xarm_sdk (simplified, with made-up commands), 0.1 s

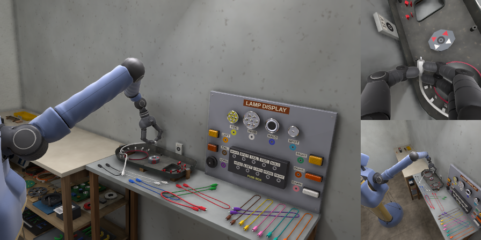R 652 -831 122, -13 -34 -93, -30 91 -29, 4, tips 0 -15 159, 15 13 160, -15 12 160. Base. Camera -1272 -596 832, 94 -19 -28, -19 -98 4
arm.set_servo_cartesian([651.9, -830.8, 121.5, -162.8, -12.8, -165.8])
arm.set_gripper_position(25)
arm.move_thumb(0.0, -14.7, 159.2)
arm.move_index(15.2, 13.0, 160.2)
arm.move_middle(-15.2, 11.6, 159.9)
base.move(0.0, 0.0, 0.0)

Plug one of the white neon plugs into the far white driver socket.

arm.set_servo_cartesian([654.5, -829.4, 99.6, -161.2, -8.4, -168.8])
arm.set_gripper_position(0)
arm.move_thumb(0.0, 1.4, 149.9)
arm.move_index(15.2, -3.3, 150.0)
arm.move_middle(-15.2, -2.5, 150.5)
